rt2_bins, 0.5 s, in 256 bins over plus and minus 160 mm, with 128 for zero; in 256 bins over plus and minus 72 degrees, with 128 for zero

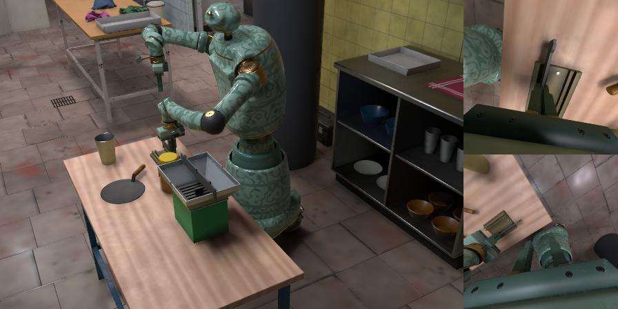R 449 -67 265, 0 0 -100, -22 -98 0, 32. L 469 158 47, 0 0 -100, 99 12 0, 4. Base. Camera 860 2062 1111, -29 -82 -49, -94 35 -4

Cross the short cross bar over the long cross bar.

0 128 128 128 128 128 128 181 128 130 160 128 127 128 255 128 128 128
